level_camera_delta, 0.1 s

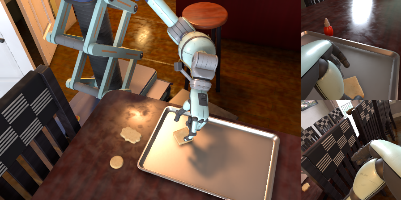R -584 573 785, 85 48 -20, -23 0 -97, 96, tips 15 -12 123, 21 106 124, 4 106 125, -13 107 122. L 48 736 542, -50 85 -15, -30 0 96, 42, tips 15 -8 119, 15 -87 120, 6 -44 73, -10 -40 65. Camera 783, -5 74 67, 100 7 0

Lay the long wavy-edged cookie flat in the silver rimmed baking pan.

R500500500500500500500 L485484499500514509501t500501500i500500500m500500500r500500500
